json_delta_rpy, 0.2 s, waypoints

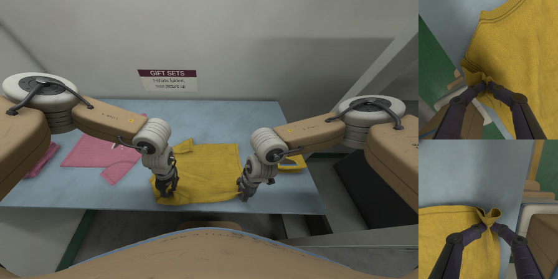R 274 -129 32, 0 6 -100, -100 2 0, 1, tips 0 -9 146, 0 9 147. L 276 151 51, -7 4 -100, 87 -48 -8, 0, tips 0 6 147, 0 -10 149. Base. Head 0 52. Camera 94 0 620, 61 0 -79, 0 -100 0

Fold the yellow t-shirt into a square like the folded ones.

{"right": {"position": {"x": -0.5, "y": -0.9, "z": 5.2}, "rotation": {"roll": -0.1, "pitch": 0.1, "yaw": 0.0}, "thumb": {"thumb_x": 0.0, "thumb_y": 13.1, "thumb_z": -6.3}, "index": {"index_x": 0.0, "index_y": -19.3, "index_z": -9.3}}, "left": {"position": {"x": -1.1, "y": -0.2, "z": 17.0}, "rotation": {"roll": -1.1, "pitch": -1.6, "yaw": 1.5}, "thumb": {"thumb_x": 0.0, "thumb_y": -28.9, "thumb_z": -18.0}, "index": {"index_x": 0.0, "index_y": 41.7, "index_z": -28.5}}, "base": {"forward": 0.0, "left": -0.1, "turn_left": 0.0}}
